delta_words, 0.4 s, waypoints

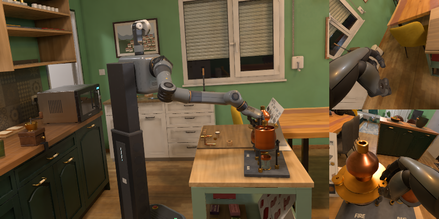R 476 458 1651, 20 91 36, 87 1 -49, 16, tips 15 31 123, 25 63 124, 6 63 123, -13 40 63. L -42 296 2619, 0 100 0, -81 0 -59, 17, tips 17 -23 108, 26 -69 109, 6 -44 75, -13 -40 67. Base. Camera 1464, -2 20 98, 100 8 0

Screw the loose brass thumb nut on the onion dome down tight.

R left 1 up 2 away 3 cw 45 tipright 1 close 14t504513496i499493498m500495499r500500496 L right 0 tipaway 0t500501500i500500500m500500500r500500499
